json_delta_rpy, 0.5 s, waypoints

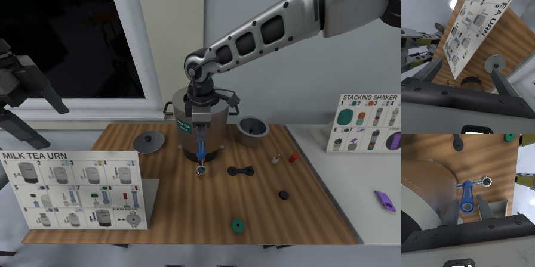R 435 1 272, 0 0 -100, -100 -2 0, 40. L 344 331 390, 0 0 -100, 94 35 0, 110. Base. Head 0 45. Camera 121 1 584, 71 1 -71, 1 -100 0

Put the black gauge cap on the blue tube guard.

{"right": {"position": {"x": -3.7, "y": -9.1, "z": 29.3}, "rotation": {"roll": 0.0, "pitch": -0.1, "yaw": 0.6}}, "left": {"position": {"x": -0.1, "y": 0.0, "z": 0.1}}, "head": {"pan": -0.1, "tilt": -0.1}}
